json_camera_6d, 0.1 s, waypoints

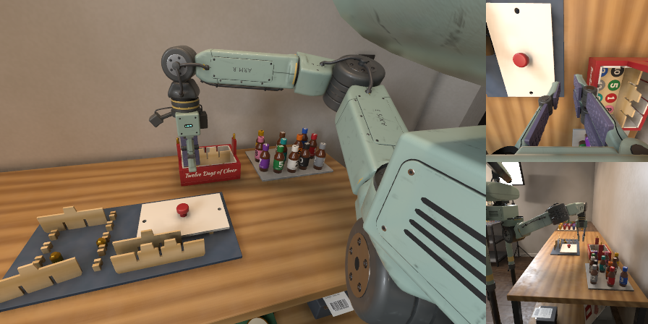R -138 1 599, -3 86 50, -27 -49 83, 22. Base. Camera 418, 3 -87 -50
{"arm": {"position": [-0.138, 0.001, 0.599], "rotation": [-0.962, 0.115, -0.247, -0.271, -0.491, 0.828], "gripper": 0.022}, "base": [0.000, 0.000, 0.000]}

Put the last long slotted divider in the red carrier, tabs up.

{"arm": {"position": [-0.148, 0.058, 0.511], "rotation": [-0.958, 0.115, -0.263, -0.286, -0.484, 0.827], "gripper": 0.022}, "base": [0.000, 0.000, 0.000]}
